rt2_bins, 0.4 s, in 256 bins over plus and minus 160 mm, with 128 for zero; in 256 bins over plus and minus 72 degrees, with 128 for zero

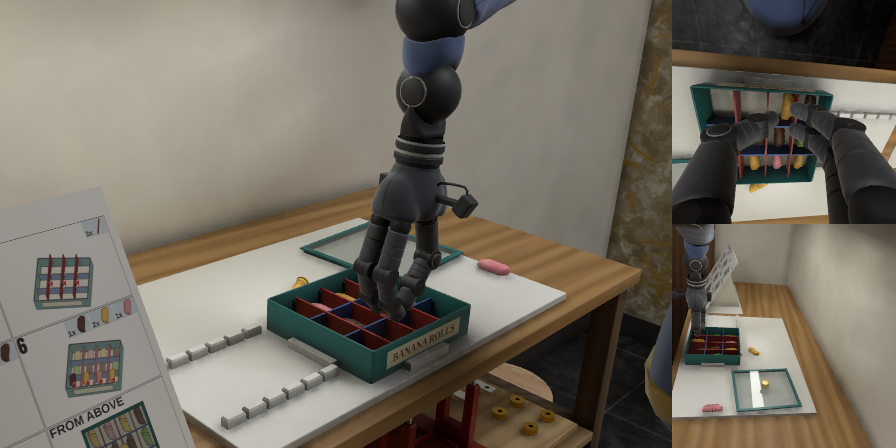R 552 -40 92, 0 10 -100, -2 99 10, 13, tips 0 -18 177, 15 17 178, -15 17 178. Base. Camera -30 718 533, 63 -69 -34, -72 -69 5

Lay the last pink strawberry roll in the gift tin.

0 140 67 130 129 128 128 234 128 128 128 128 128 128 128 128 128 128 128 128
